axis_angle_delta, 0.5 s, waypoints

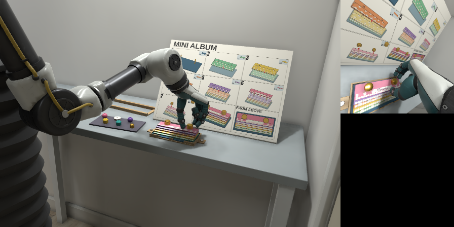R 512 -314 47, 0 -1 -100, 93 -38 0, 33, tips 15 23 125, 24 71 125, 6 70 125, -10 41 65, -21 39 59. Base. Camera -176 -749 390, 75 56 -36, 61 -79 4

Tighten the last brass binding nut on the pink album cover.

position: 0.2 0.0 0.1; rotation: 0.01 0.00 1.00 63.6; gripper: 3.3; thumb: 0.0 0.0 0.0; index: 0.0 0.0 0.0; middle: 0.0 0.1 0.0; ring: 0.0 -0.1 0.1; little: 0.0 0.0 0.0
base: 0.0 0.0 0.0
